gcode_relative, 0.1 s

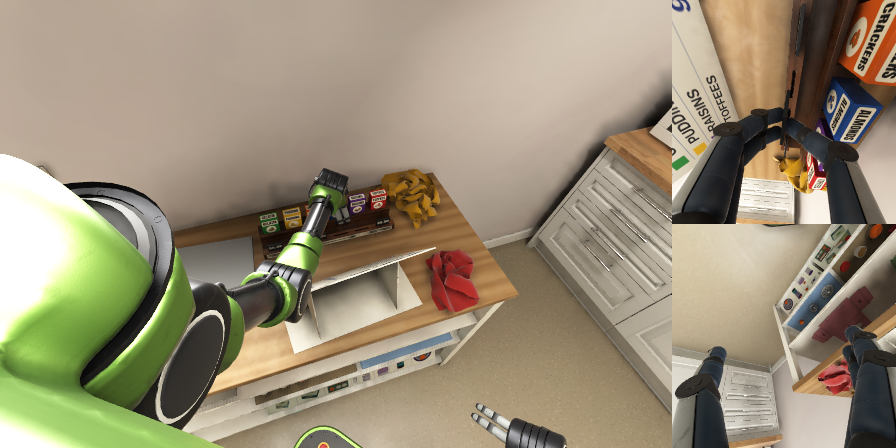R 366 -240 122, 32 17 -93, -1 98 18, 126, tips 0 -75 146, 12 74 147, -12 74 147. L 687 385 135, 14 -19 -97, 68 73 -4, 0, tips 0 8 145, 12 -7 146, -12 -8 146. Base. Head 32 52. Camera 96 41 975, 52 33 -79, 53 -85 0

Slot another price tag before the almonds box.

T1 G91 G1 X0.4 Y-0.4 Z-0.2
T2 G91 G1 X-0.6 Y0.8 Z-7.1
